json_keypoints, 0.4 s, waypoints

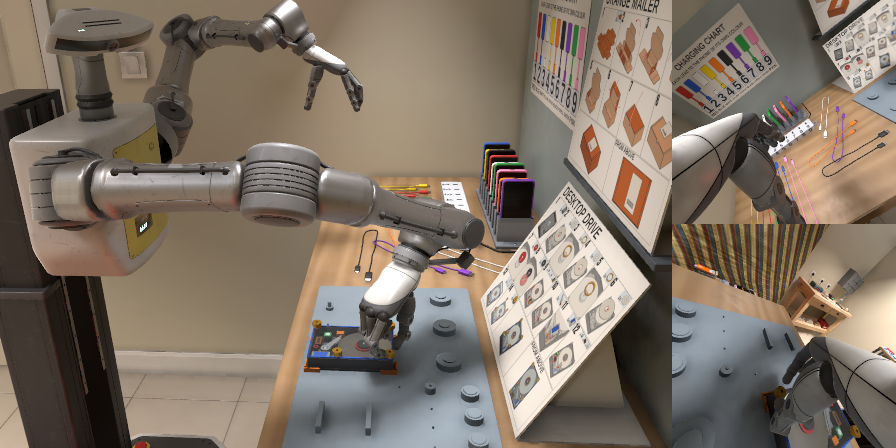R 600 -214 49, -3 -3 -100, -66 -75 4, 12, tips 16 31 123, 18 71 124, 7 47 80, -11 44 71. L 451 418 336, 0 0 -100, -100 0 0, 104, tips 9 10 133, 25 -112 135, 6 -113 135, -11 -113 131. Base. Camera 605 -1133 662, -9 92 -38, 100 9 -2
{"right": {"points": [603.8, -210.9, 168.8, 610.6, -202.3, 48.2, 589.9, -226.1, 49.5], "thumb": [16.4, 30.9, 122.7], "index": [18.0, 70.6, 123.9], "middle": [6.6, 46.9, 80.1], "ring": [-10.7, 43.7, 71.2]}, "left": {"points": [450.9, 418.6, 456.0, 389.5, 418.5, 335.8, 513.2, 418.5, 336.2], "thumb": [8.8, 9.9, 133.1], "index": [24.9, -112.5, 134.8], "middle": [6.5, -112.6, 135.3], "ring": [-11.4, -113.3, 131.3]}, "base": [0.0, 0.0, 0.000]}

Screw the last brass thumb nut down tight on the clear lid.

{"right": {"points": [605.9, -210.8, 168.8, 611.0, -208.1, 48.5, 592.3, -218.2, 49.4], "thumb": [17.8, 39.3, 122.7], "index": [19.0, 63.1, 124.1], "middle": [6.4, 47.0, 80.6], "ring": [-10.7, 44.0, 70.9]}, "left": {"points": [450.8, 419.3, 455.8, 389.3, 419.1, 335.6, 513.0, 419.2, 336.0]}}
